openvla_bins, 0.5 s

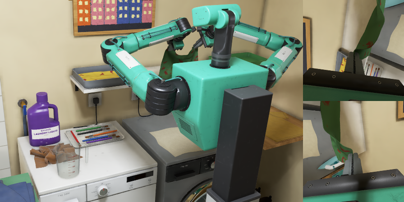R 247 -305 2012, -51 40 76, -30 -91 28, 2. L 99 -282 1931, -25 35 90, 29 92 -28, 2. Base. Camera 991, 5 -93 -38

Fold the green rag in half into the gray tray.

100 113 95 116 127 123 9 92 113 91 118 133 121 0 128 128 128
